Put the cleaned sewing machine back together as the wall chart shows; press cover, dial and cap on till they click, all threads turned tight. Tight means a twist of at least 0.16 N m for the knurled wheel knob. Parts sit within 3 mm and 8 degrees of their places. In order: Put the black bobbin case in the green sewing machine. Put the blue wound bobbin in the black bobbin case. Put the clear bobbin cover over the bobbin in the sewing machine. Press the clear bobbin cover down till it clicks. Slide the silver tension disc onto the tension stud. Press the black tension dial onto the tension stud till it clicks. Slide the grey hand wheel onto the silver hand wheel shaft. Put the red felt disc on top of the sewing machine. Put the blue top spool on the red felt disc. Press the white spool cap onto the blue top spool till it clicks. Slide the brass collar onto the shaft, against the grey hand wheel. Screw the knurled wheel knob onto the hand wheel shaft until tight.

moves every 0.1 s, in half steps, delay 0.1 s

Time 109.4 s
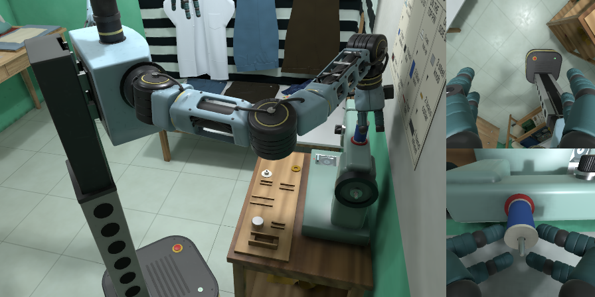C536 R585630437522597497527497596036t519474611i519526611m481518608r481480608e515595391 L461587577500600500547500412112t519566631i519434631m481434631r481566631e389557586

R493468501r500495503
R470456508500502500500m500504502
R432458519500506500500
R395476528500508500500
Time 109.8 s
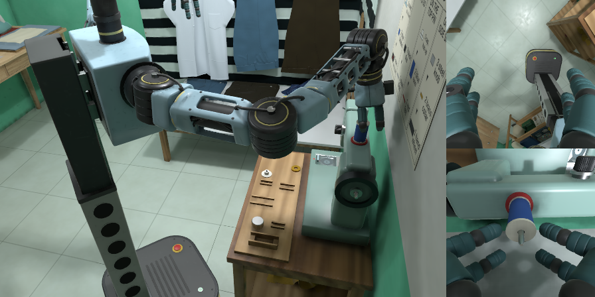C536 R584627437522597497527497596039t519473612i519528612m481526611r481474611e515594391 L461587577500600500547500412112t519566631i519434631m481434631r481566631e389557586

R375500535500510500500r500499500
R376530540499510502500e482504471
R395564549498510503500e490510485
R416588556500510504500
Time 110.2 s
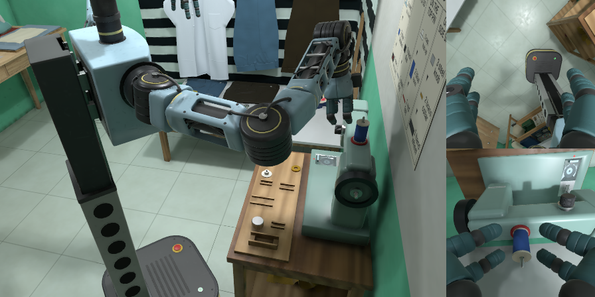C536 R565625443523597495533497594039t519473611i519528612m481527612r481473612e512594385 L461587577500600500547500412112t519566631i519434631m481434631r481566631e389557586

R432604560500510504500
R440610562500510504500
R442612562501510503500
R444612563501510503500
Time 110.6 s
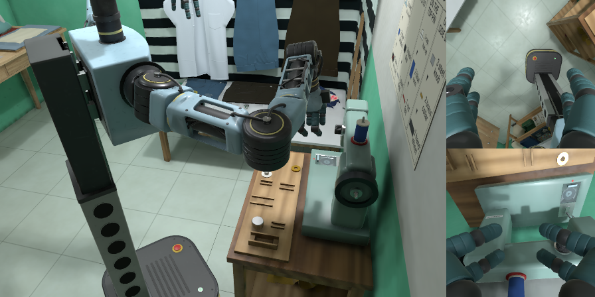C536 R552642453521597493539499592039t519473611i519528612m481527612r481473612e512598386 L461587577500600500547500412112t519566631i519434631m481434631r481566631e389557586

R444612563502510501500
R444610563502508501500
R444610563502508501500
R445610561500508500500e511550561
